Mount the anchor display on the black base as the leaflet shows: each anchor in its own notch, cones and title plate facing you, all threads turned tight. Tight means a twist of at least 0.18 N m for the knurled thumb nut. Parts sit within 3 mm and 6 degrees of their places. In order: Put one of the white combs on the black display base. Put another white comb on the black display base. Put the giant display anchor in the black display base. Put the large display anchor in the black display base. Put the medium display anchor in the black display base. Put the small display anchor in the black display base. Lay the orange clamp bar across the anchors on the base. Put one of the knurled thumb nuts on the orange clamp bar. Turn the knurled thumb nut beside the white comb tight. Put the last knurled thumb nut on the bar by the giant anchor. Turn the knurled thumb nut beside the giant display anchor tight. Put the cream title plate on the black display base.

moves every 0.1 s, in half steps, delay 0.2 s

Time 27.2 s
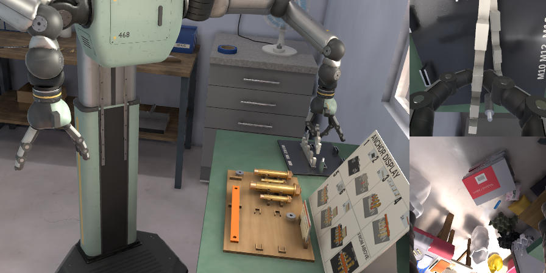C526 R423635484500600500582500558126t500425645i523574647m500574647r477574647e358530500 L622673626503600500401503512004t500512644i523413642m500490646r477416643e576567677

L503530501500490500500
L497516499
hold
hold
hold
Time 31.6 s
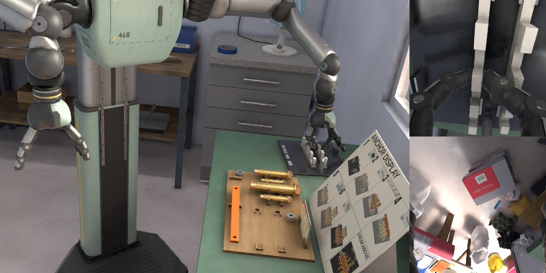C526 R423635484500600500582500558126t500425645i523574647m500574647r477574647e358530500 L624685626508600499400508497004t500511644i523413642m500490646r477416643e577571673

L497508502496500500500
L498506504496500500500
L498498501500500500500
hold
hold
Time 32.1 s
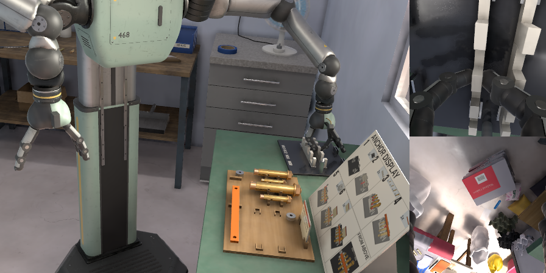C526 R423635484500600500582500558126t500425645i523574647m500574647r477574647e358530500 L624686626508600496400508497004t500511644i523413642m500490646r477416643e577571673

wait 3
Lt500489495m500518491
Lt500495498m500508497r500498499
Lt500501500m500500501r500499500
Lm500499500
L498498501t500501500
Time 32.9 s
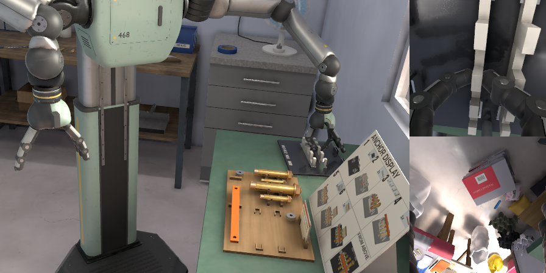C526 R423635484500600500582500558126t500425645i523574647m500574647r477574647e359530500 L624686626508600497400508497005t500512644i523413642m500489646r477416643e577571673

Lt500501500m500500499r500501500
L498494501t500503500i500497498m500498499r500497498
L498490501t500507500i500494496m500493500r500493496
L498478501t500511500i500492494m500490500r500488492
L497466499t500512500i500492494m500488500r500489492
L492460493499504498500t500510500i500492494m500490500r500489492
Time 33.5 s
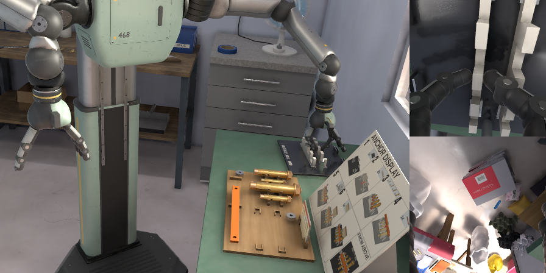C526 R423635484500600500582500558126t500425645i523574647m500574647r477574647e359530500 L624685626508600497400508497012t500516644i523411640m500486646r477413641e577571673

L484462484501512497500i500492493r500492494
L472468463501526497500i500494495
L455476443501538497500i500497497r500497497
L445484428501548495500i500496496r500498498
L440490419500556496500i500497497
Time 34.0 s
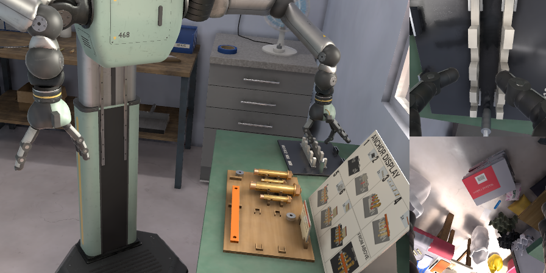C526 R423635485500600500582500558126t500425645i523574647m500574647r477574647e359530500 L621676621509599496401510508038t500528644i523401632m500473646r477399631e576568676

L440494419500556496500i500496497
L440494419500556496500
L438494420498556497500i500498498
L437496419496556498500
L439496418496556498500e518512451
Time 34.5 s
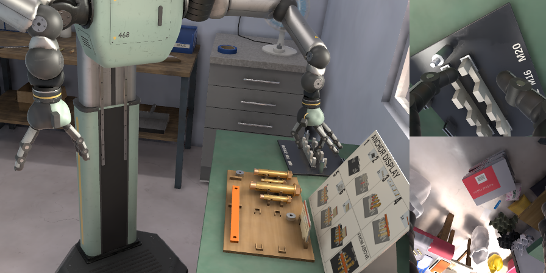C526 R423635484500600500582500558126t500425645i523574647m500574647r477574647e359530500 L605674599511599491418514555038t500529644i523398630m500472646r477398629e579570670

L440496419496554498500e517512442
L439496418496556498500e516512440
L439498418496556498500
L441498418496556498500
L443502422495554499500
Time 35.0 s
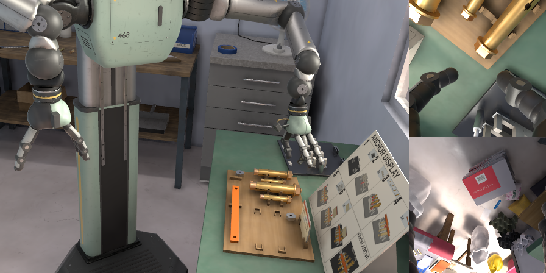C526 R423635484500600500582500558126t500425645i523574647m500574647r477574647e358530500 L589673576507598484458518589039t500529644i523398629m500472646r477398629e583574656

L449510432495546499500
L463518452495534499500
L477522472497522499500
L490522490
L497514499498502501500
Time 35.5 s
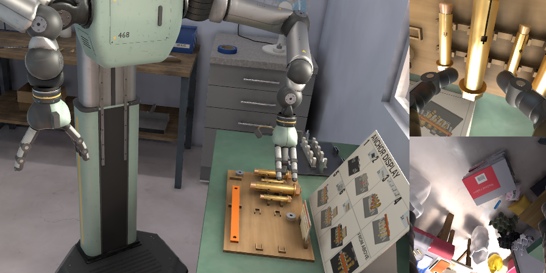C526 R423635484500600500582500558126t500425645i523574647m500574647r477574647e358530500 L575675556500598478503522598039t500529644i523398629m500472646r477398629e585579641

hold
hold
L498498501
L498500501
L498510501
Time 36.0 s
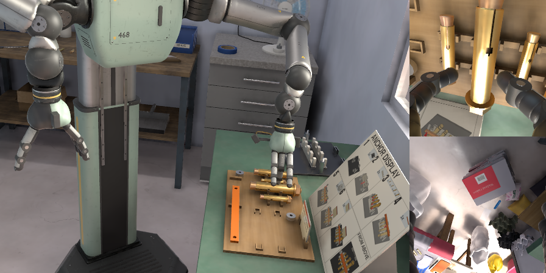C526 R423635484500600500582500558126t500425645i523574647m500574647r477574647e358530500 L574679554499597477507523597039t500529644i523398629m500472646r477398629e585581639

L499522503
L499530503
L499534503
L499528503
L499518503
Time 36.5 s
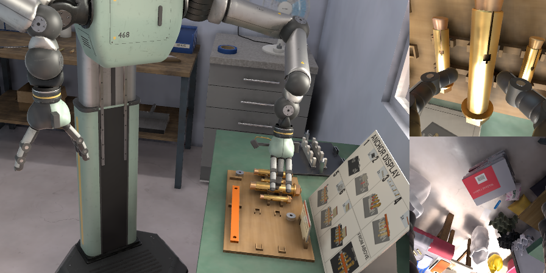C526 R423635484500600500582500558126t500425645i523574647m500574647r477574647e358530500 L573684554499597478507523597039t500529644i523398629m500472646r477398629e585583638

L499508503
hold
hold
L498498501t500498500m500503500
Lt500496500m500504500e502494496
Lm500504500
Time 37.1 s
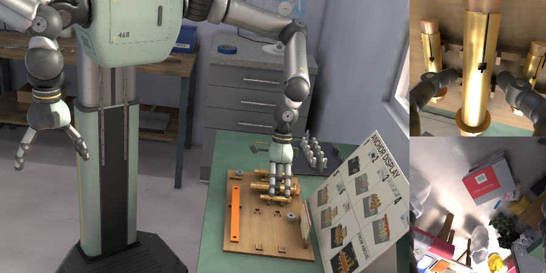C526 R423635484500600500582500558126t500425645i523574647m500574647r477574647e358530500 L574688554499597477507523597038t500529644i523398629m500472646r477398629e584585637

Lt500496500m500504500
Lt500496500m500504500
Lm500504500
Lt500497500m500504500
Lt500496501m500499500
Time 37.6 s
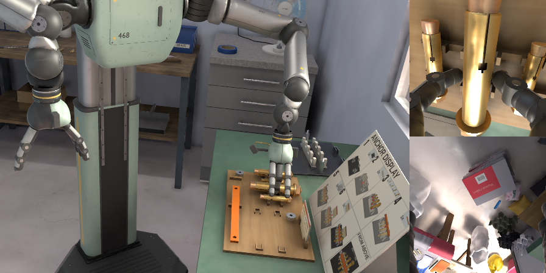C526 R423635484500600500582500558126t500425645i523574647m500574647r477574647e358530500 L573688554499597477507523597026t500523644i523398629m500479647r477398629e585584637

Lt500498499m500506498
Lt500489496i500505504m500519493r500505504
Lt500482492i500506505m500531486r500506505
Lt500479491i500506505m500533484r500506505
L499488503t500479491i500506505m500533484r500506505
L499470503t500479491i500506505r500506505
L505454504497500499500i500507505r500507505
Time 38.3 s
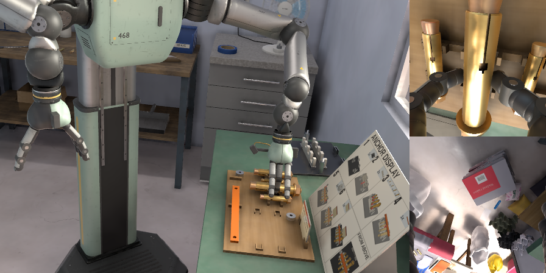C526 R423635484500600500582500558126t500425645i523574647m500574647r477574647e358530500 L573688554499597477507523597022t500521644i523403633m500481646r477403633e585584637

L513450515i500507504r500507504
L531452538500498500500i500504503r500506504
L551456556500496500500i500505503r500507504
L564464571i500505503r500507504
L568474578500498500500i500502501r500504502
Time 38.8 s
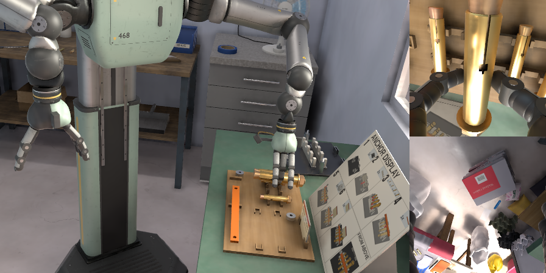C526 R423635484500600500582500558126t500425645i523574647m500574647r477574647e358530500 L577679558499597477506523597022t500521644i523412640m500481646r477412640e585579644

L571476579500496500500i500502501r500503501
L568478578500496500500
L571480579499496498500i500502501r500503501
L569484580499496498500i500502501r500503501
L568490581500494500500
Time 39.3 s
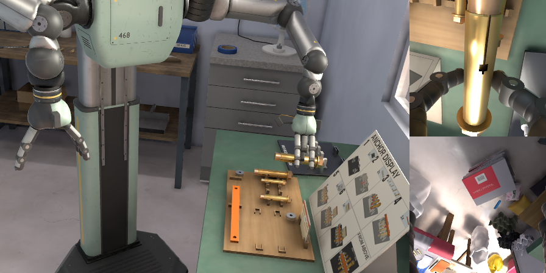C526 R423635484500600500582500558126t500425645i523574647m500574647r477574647e358530500 L596672579500597477503523597022t500521644i523416643m500481646r477419644e582573663

L567498584500494500500
L559510579502494499500i500502501
L552520569501494497500
L535524549499496498500
L516524528
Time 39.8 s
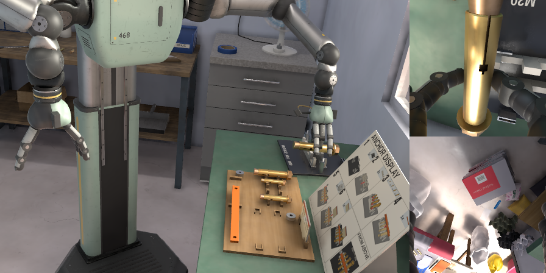C526 R424635484500600500582500558126t500425645i523574647m500574647r477574647e358530500 L616674603501597477498523597022t500521644i523418644m500481646r477422645e577569675

L503514510
L499502503
L498494501
hold
hold
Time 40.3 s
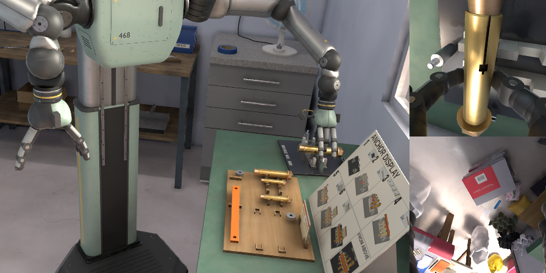C526 R424635484500600500582500558126t500425645i523574647m500574647r477574647e358530500 L621679609501597476497524597022t500521644i523419644m500481646r477422645e577570674

hold
L497504499500498496500
L497514499500498493500
L496518500
L498516501
L498514501499500498500
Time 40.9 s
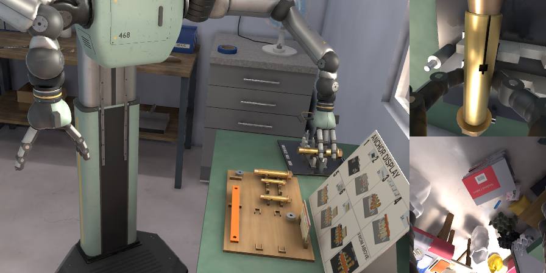C526 R424635484500600500582500558126t500425645i523574647m500574647r477574647e358530500 L620682609504597477496523597022t500521644i523419644m500481646r477422645e577570674

L497512502
L497508502
L497502502
L497498502
hold
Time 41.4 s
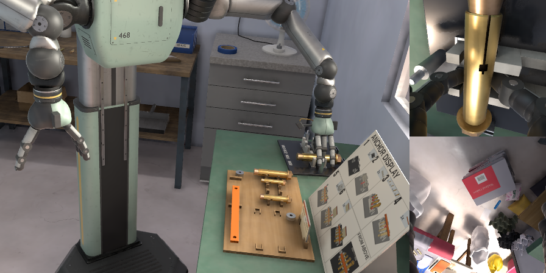C526 R424635484500600500582500558126t500425645i523574647m500574647r477574647e358530500 L621687608505597476497524597022t500521644i523419644m500481646r477422645e578572673

hold
L498494501
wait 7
L497500499t500484494i500501500m500524490
L497502499t500495499i500501500m500507498
Lt500501500i500499500m500500501
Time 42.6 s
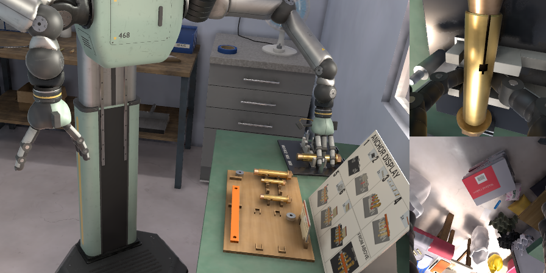C526 R423635484500600500582500558126t500425645i523574647m500574647r477574647e358530500 L621687609505597477497524597022t500521644i523419644m500481646r477422645e578572672

Li500499500m500499500
Lt500501500
Lt500501500m500500499
L497496502t500503500m500498499
L497490502t500504500
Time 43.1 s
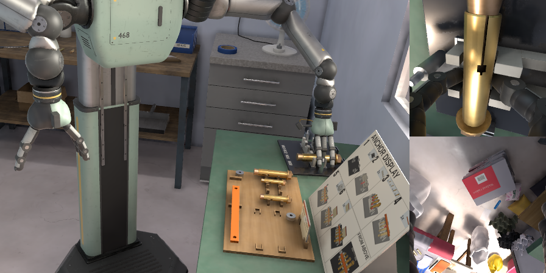C526 R423635484500600500582500558126t500425645i523574647m500574647r477574647e359530500 L621688608505597477497524597026t500522644i523419644m500479647r477422645e578572672

L498478501t500503500m500498500
L498468501t500501500i500496498m500498500r500496498
L496458500i500489493r500486492
L491454496i500485490r500483491
L476460486501502502500t500501500i500486490r500486491
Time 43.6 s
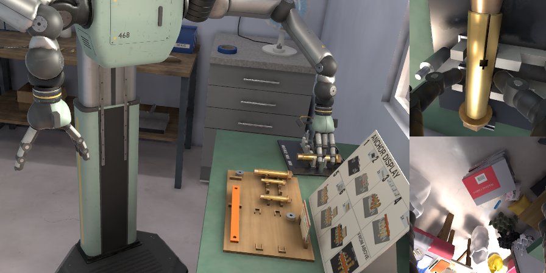C526 R423635484500600500582500558126t500425645i523574647m500574647r477574647e358530500 L620684608505597477497524597031t500526644i523418644m500477646r477421644e577571674

L460470475i500489492r500489492
L440480461501504502500i500493494
L426486452499506503500r500492493
L420490449499506503500i500498498
L417494449501506502500r500496496
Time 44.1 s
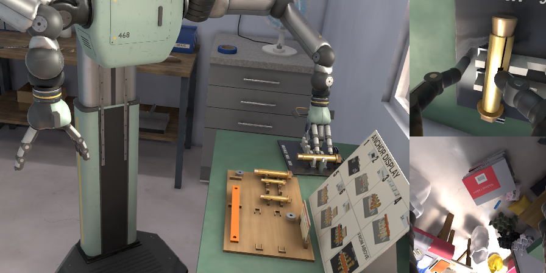C526 R423635484500600500582500558126t500425645i523574647m500574647r477574647e359530500 L612675603504597477498523597033t500526644i523400631m500476646r477404635e576568676

L417498449501506502500i500499499r500496496
L420500449500506500500
L419502448501506502500r500496496
L424506452501506502500
L439514462499504503500
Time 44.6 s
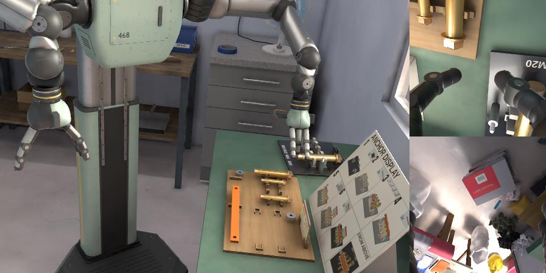C526 R423635484500600500582500558126t500425645i523574647m500574647r477574647e359530500 L590674588501597477504523597033t500527644i523398629m500476646r477401632e578571671

L453522474499504503500e511514466
L473524485
L490522494
L497514502
L498502501
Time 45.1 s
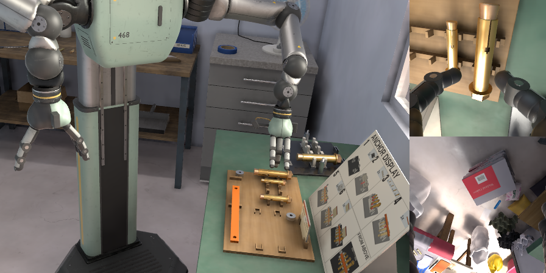C526 R423635484500600500582500558126t500425645i523574647m500574647r477574647e358530500 L575679578499597477507523597033t500527644i523398629m500476646r477401632e581576662

hold
hold
L498510501t500499500m500501500r500497497
L500522500t500496500i500503503m500506499r500498498
L501530502t500500501i500499500m500501500r500496497
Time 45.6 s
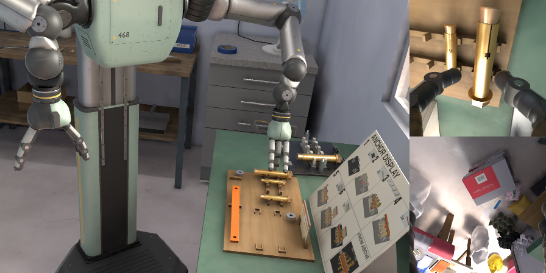C526 R423635484500600500582500558126t500425645i523574647m500574647r477574647e358530500 L575680578499597477507523597033t500527644i523398629m500476646r477401632e581577662

L498530501m500498501r500498498
L498524501i500499499m500497501r500496496
L499518503t500501500
hold
L498500501i500498498
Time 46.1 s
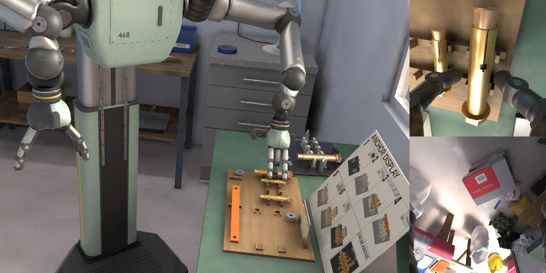C526 R423635484500600500582500558126t500425645i523574647m500574647r477574647e358530500 L575688578499597477507523597032t500526645i523399630m500476647r477399630e582580659

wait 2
Lt500496500i500498498m500504500
Lt500495500m500505500
Lt500495500m500505500
Lt500495500m500505500
Lt500495500m500505500
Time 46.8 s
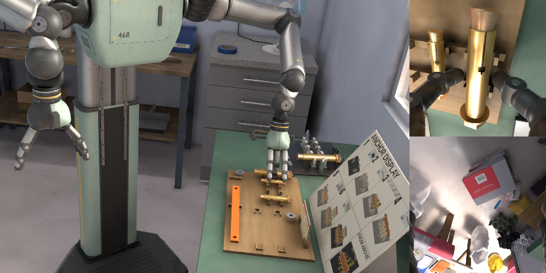C526 R423635484500600500582500558126t500425645i523574647m500574647r477574647e358530500 L575689578499597477507523597026t500523645i523400631m500479647r477398629e582580659

Lt500495500m500505500
Lt500499500m500502500
Lt500491496i500499499m500514494r500503502
Lt500483492i500502502m500526487r500505504
Lt500477489i500505504m500534481r500506505
L498490501i500507505r500506505
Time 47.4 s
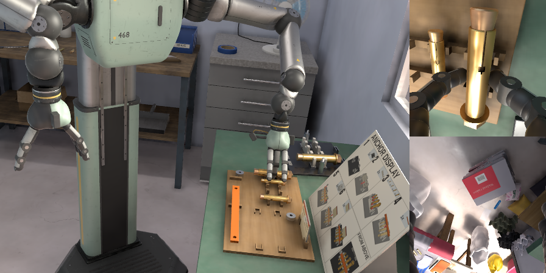C526 R423635484500600500582500558126t500425645i523574647m500574647r477574647e358530500 L575689578499597477507523597017t500519645i523400632m500484647r477399630e582580659

L498472501i500507505r500506505
L503458505i500507505r500507505
L510454513i500507504r500507504
L524460525500498500500i500507504r500507504
L543466542500496500500r500507504
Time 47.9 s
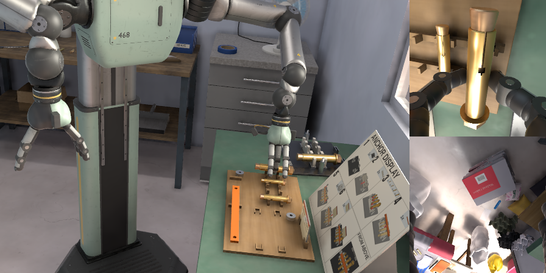C526 R423635484500600500582500558126t500425645i523574647m500574647r477574647e358530500 L576683579499597477507523597016t500518644i523410639m500484646r477408637e581578661

L557474555500496500500i500506503r500506503
L568480565500496500500r500506503
L570484568500494500500i500505502r500505503
L570486568i500504502
L570488568500496500500r500504502
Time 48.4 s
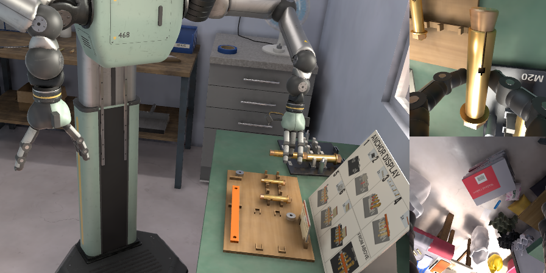C526 R423635484500600500582500558126t500425645i523574647m500574647r477574647e358530500 L590676592499597477503523597016t500518644i523419644m500484646r477418642e578571672

L570490568500494500500
L570492568499494498500
L570496568499496498500
L560502560500496500500
L546510547502496499500
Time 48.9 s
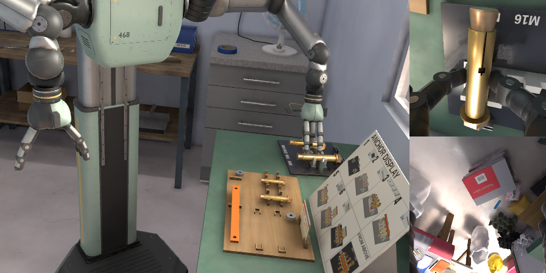C526 R423635484500600500582500558126t500425645i523574647m500574647r477574647e358530500 L612675613500597476499524597016t500518644i523422645m500484646r477422645e573565682

L530516531
L513518515
L504514507
hold
hold
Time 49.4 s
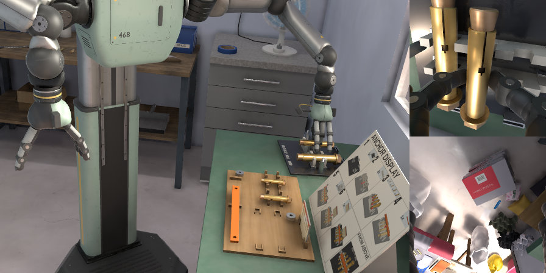C526 R424635484500600500582500558126t500425645i523574647m500574647r477574647e359530500 L620680621501597477497523597016t500518644i523422645m500484646r477422645e574566680

hold
hold
hold
L497508499
L499520498499498498500
L500522500
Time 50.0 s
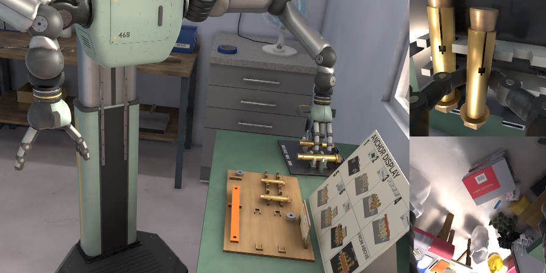C526 R423635484500600500582500558126t500425645i523574647m500574647r477574647e359530500 L620680621501597477497523597016t500518644i523422645m500484646r477422645e574566680

L498520504
L497516502
L497508499
hold
L497500502
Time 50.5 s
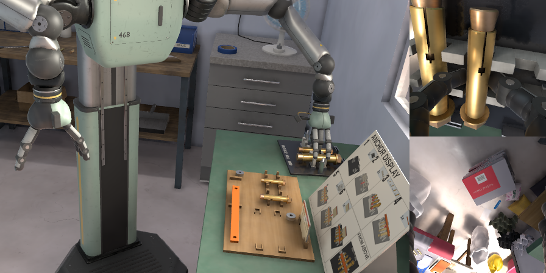C526 R424635484500600500582500558126t500425645i523574647m500574647r477574647e359530500 L620687621502597477496523597016t500518644i523422645m500484646r477422645e575569678

hold
hold
L498496501
hold
hold
hold
L498496501
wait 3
L498500501t500485494m500524489
Lt500495499m500508498
L497500499t500501500m500500501
Lm500499500
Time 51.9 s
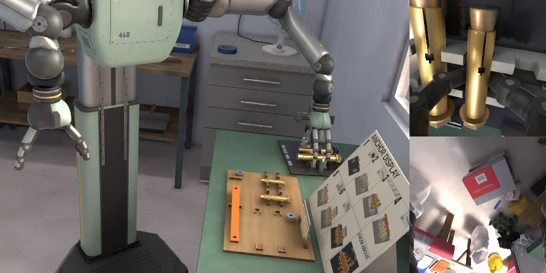C526 R423635484500600500582500558126t500425645i523574647m500574647r477574647e359530500 L620687621502597477496524597016t500518644i523422645m500484646r477422645e575569678

Lt500501499
L498500501t500501500m500500499
L498496501t500503500i500498499m500497499r500498499
L498492501t500503500m500496499
L498478501
L497464499i500490495m500498500r500490495
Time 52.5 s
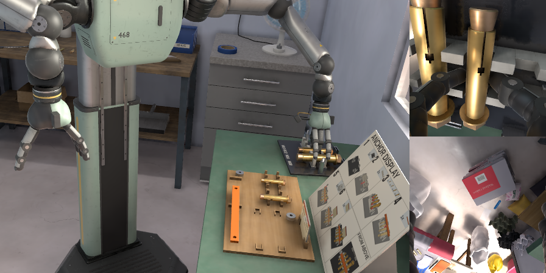C526 R423635484500600500582500558126t500425645i523574647m500574647r477574647e359530500 L620687621502597477496524597021t500520644i523421645m500481647r477422645e575569678

L494456494i500486492r500484491
L487456485i500484489
L473466460500502500500i500487490r500488492
L460476438500504500500t500501501i500490492r500491493
L451484420500504500500r500493494
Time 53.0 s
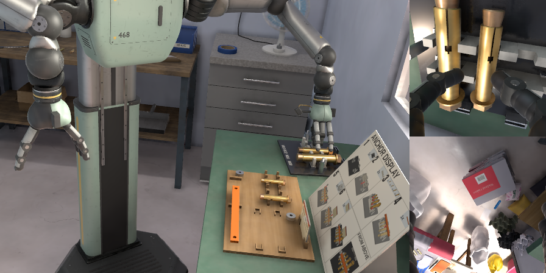C526 R423635484500600500582500558126t500425645i523574647m500574647r477574647e359530500 L619678619502597477496523597027t500523644i523408638m500478646r477408637e573566681

L444492410501504502500
L440496408
L441496409500504500500i500499499
L443496408r500499499
L444498410500504500500
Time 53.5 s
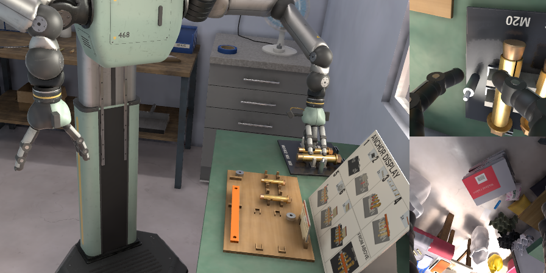C526 R423635484500600500582500558126t500425645i523574647m500574647r477574647e359530500 L606675597501597477499523597028t500524645i523398630m500478646r477398630e577570674

L441500409500504500500e522528430
L442500411500504500500
L443498408500504500500
L443502408500504500500
L443504408500504500500
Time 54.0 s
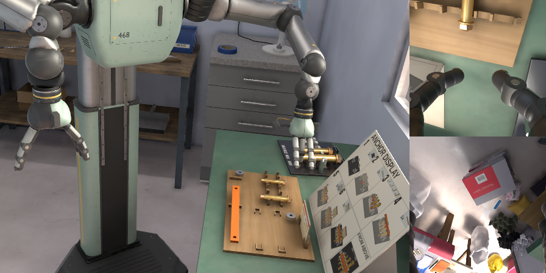C526 R423635484500600500582500558126t500425645i523574647m500574647r477574647e359530500 L590674571500597477503523597028t500524645i523398629m500478646r477398629e583578657

L446506414500504500500
L452514424
L462522441500502500500
L477526467
L489524488
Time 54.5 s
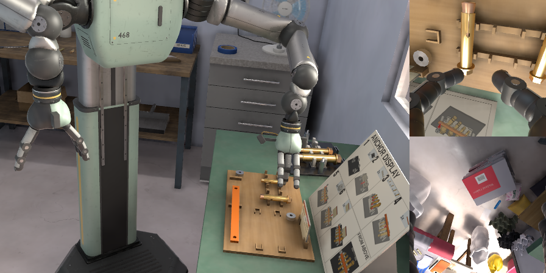C526 R423635484500600500582500558126t500425645i523574647m500574647r477574647e358530500 L576677547499597477506523597028t500524645i523398629m500478646r477398629e584586634

L497514499
hold
hold
L498498501
L498502501
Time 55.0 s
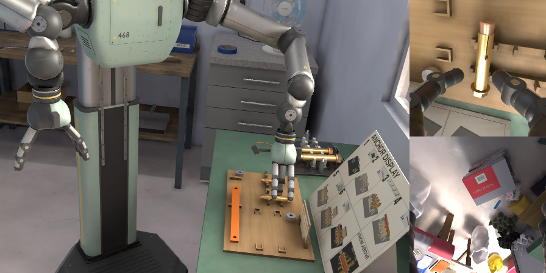C526 R423635484500600500582500558126t500425645i523574647m500574647r477574647e358530500 L573682542499597478507522597028t500524645i523398629m500478646r477398629e583590629

L498518501
L498532504e497508495
L498534504
L498528501
L498516501
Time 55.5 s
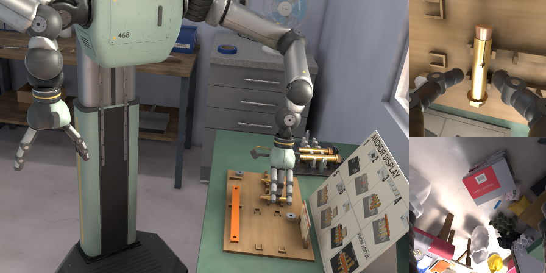C526 R423635484500600500582500558126t500425645i523574647m500574647r477574647e358530500 L572687542499597478507522597028t500524645i523398629m500478646r477398629e582592628

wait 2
Lt500498500
Lt500495500m500504501
Lt500495500
Lt500495500m500504500
Lt500495500m500506500
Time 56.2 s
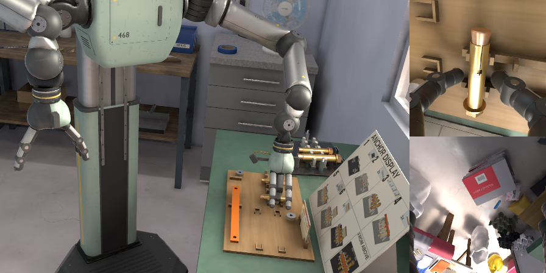C526 R423635484500600500582500558126t500425645i523574647m500574647r477574647e358530500 L572690542499597478507522597026t500522645i523398629m500479646r477398629e582593627

Lt500495500m500506500
Lt500495500m500505500
Lt500499499m500502499
Lt500492497i500502502m500512495r500502502
Lt500485493i500506505m500523488r500504503
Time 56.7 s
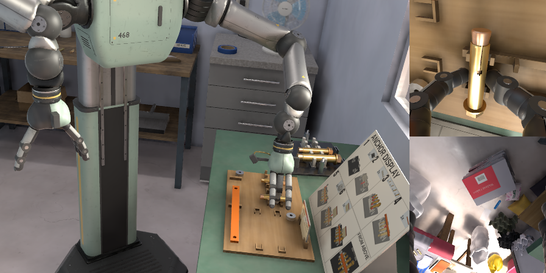C526 R423635484500600500582500558126t500425645i523574647m500574647r477574647e358530500 L572690542499597477507523597013t500516645i523398629m500485647r477398629e582593627

L498496501t500480490m500530484r500506505
L498480501t500481491i500506505m500528485r500506505
L502462503i500506505r500506505
L505458513i500507505r500507505
L511460526i500507505r500507504
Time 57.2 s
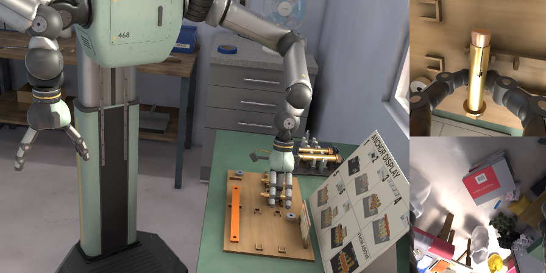C526 R423635484500600500582500558126t500425645i523574647m500574647r477574647e358530500 L572687542499597477507523597009t500514644i523404634m500487646r477404634e582592628

L525468550500498500500i500507504r500507504
L536474570i500507504r500507504
L542484584498498501500i500506504r500506503
L546488591498496501500i500506503r500505503
L547490593500496500500r500504503
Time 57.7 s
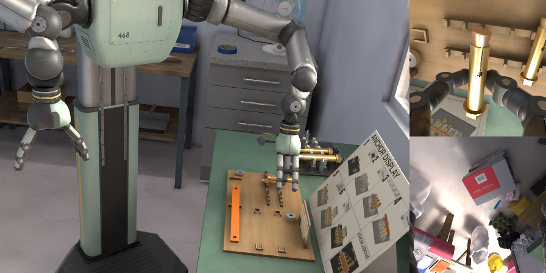C526 R423635484500600500582500558126t500425645i523574647m500574647r477574647e358530500 L579678554499597477506523597009t500514644i523414641m500487646r477414640e584586639

L548492590
L548494590500498500500i500503501r500505503
L547492589500496500500
L546492591500496500500
L548492590500496500500
